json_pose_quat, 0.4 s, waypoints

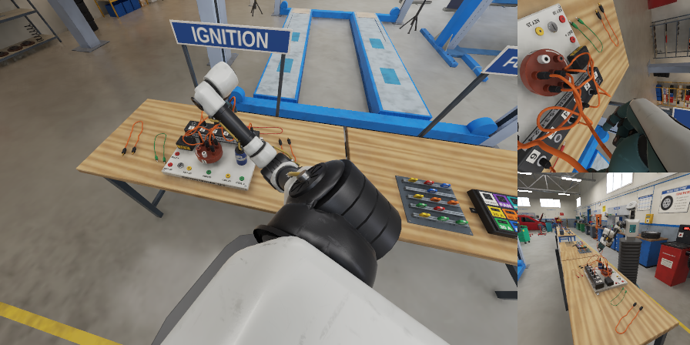R 508 -461 307, 3 -63 -78, 93 30 -20, 38, tips 15 10 125, 14 82 125, 6 44 74, -10 40 66, -21 39 60. Base. Head -52 55. Camera 36 -62 736, 35 -45 -82, -79 -61 0
{"arm": {"position": [0.508, -0.461, 0.307], "rotation": [0.200, 0.529, 0.780, -0.266], "gripper": 0.038, "thumb": [0.015, 0.010, 0.125], "index": [0.014, 0.082, 0.125], "middle": [0.006, 0.044, 0.074], "ring": [-0.010, 0.040, 0.066], "little": [-0.021, 0.039, 0.060]}, "base": [0.000, 0.000, 0.000], "head": [-0.913, 0.961]}

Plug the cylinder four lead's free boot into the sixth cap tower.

{"arm": {"position": [0.508, -0.456, 0.313], "gripper": 0.037, "thumb": [0.014, 0.010, 0.124], "middle": [0.006, 0.043, 0.074], "little": [-0.021, 0.039, 0.059]}}
